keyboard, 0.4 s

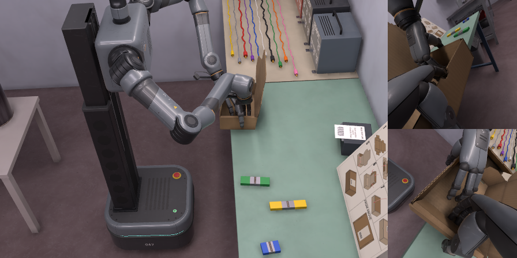R 106 1350 1423, 3 92 -40, 7 40 92, 41, tips 16 18 123, 26 76 124, 6 76 124, -15 72 121. L 43 1376 1547, 5 99 -15, -58 15 80, 96, tips 17 16 120, 29 -109 121, 6 -113 120, -18 -109 120. Base. Camera 2181, -5 69 72, 100 7 0

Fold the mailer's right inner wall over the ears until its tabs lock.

R> a1 f1 s1 x25 thumb -1 12 -3 index -1 -10 -2 middle 0 -8 -2 ring 0 -1 0 L> x1 thumb 0 -7 3 index 0 3 2 middle 0 3 1
